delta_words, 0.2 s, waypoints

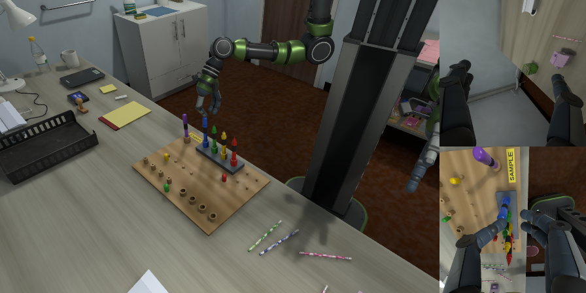R -47 588 895, -1 100 -1, 69 1 73, 21, tips 0 -18 144, 12 20 146, -12 20 147. L 367 369 352, -52 51 -69, 31 86 41, 126, tips 0 75 145, 12 -74 147, -12 -74 147. Base. Camera 775, 0 65 76, 100 1 0

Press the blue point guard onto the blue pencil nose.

R right 2 down 12 tipright 1 open 4t500496502i500501500m500501500 L right 0 tipaway 0 B500500500
